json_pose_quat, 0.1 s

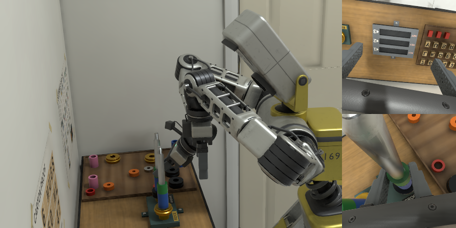R 426 -96 129, 70 -17 -69, -23 -97 0, 32. L 305 245 322, 0 0 -100, 0 100 0, 110. Base. Camera 363 1465 945, 1 -93 -37, -100 1 -5
{"right": {"position": [0.426, -0.096, 0.129], "rotation": [0.046, 0.913, -0.107, 0.390], "gripper": 0.032}, "left": {"position": [0.305, 0.245, 0.322], "rotation": [0.000, 0.000, 1.000, 0.000], "gripper": 0.110}, "base": [0.000, 0.000, 0.000]}

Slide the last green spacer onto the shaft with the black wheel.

{"right": {"gripper": 0.042}}
